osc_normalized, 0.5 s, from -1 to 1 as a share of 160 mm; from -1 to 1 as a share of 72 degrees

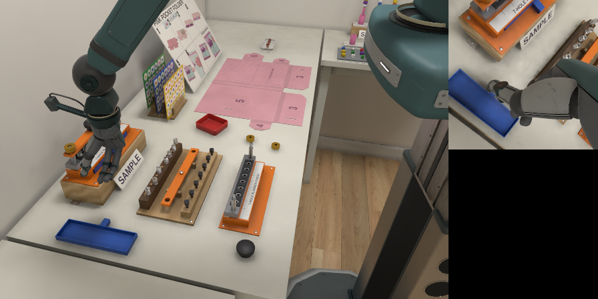R 669 87 954, 10 59 -80, -13 -79 -60, 0, tips 64 51 111, 21 45 120, 5 43 114. Base. Camera 365 656 1486, 6 -79 -60, -100 -8 0

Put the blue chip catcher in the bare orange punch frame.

[0.002, -0.005, -0.284, 0.000, 0.000, 0.000, 1.00, 0.000, 0.000, 0.000, 0.000, 0.000, 0.000, 0.000, 0.000, 0.000, 0.000, 0.000, 0.000]
